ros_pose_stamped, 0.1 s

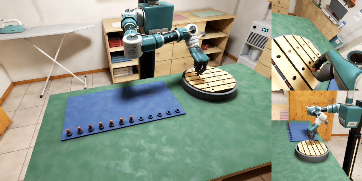R 455 140 117, 0 0 -100, 95 31 -1, 5, tips 15 34 125, 24 54 126, 7 55 125, -10 41 61, -22 40 55. Base. Camera 1127 -379 586, -78 17 -61, 24 97 -4
pose: {position: {x: 0.4555, y: 0.1405, z: 0.1168}, orientation: {x: -0.589, y: -0.808, z: 0.002, w: 0.002}}
gripper: {position: 0.0051}
thumb: {thumb_x: 0.0153, thumb_y: 0.0345, thumb_z: 0.1247}
index: {index_x: 0.0235, index_y: 0.0540, index_z: 0.1256}
middle: {middle_x: 0.0065, middle_y: 0.0552, middle_z: 0.1255}
ring: {ring_x: -0.0098, ring_y: 0.0411, ring_z: 0.0606}
little: {little_x: -0.0218, little_y: 0.0402, little_z: 0.0550}
base: {forward: 0.0000, left: 0.0000, turn_left: 0.000}

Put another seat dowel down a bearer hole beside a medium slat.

pose: {position: {x: 0.4314, y: 0.1955, z: 0.1166}, orientation: {x: -0.564, y: -0.826, z: 0.002, w: 0.002}}
gripper: {position: 0.0000}
thumb: {thumb_x: 0.0154, thumb_y: 0.0378, thumb_z: 0.1239}
index: {index_x: 0.0238, index_y: 0.0529, index_z: 0.1244}
middle: {middle_x: 0.0065, middle_y: 0.0533, middle_z: 0.1246}
ring: {ring_x: -0.0101, ring_y: 0.0405, ring_z: 0.0612}
little: {little_x: -0.0215, little_y: 0.0402, little_z: 0.0548}
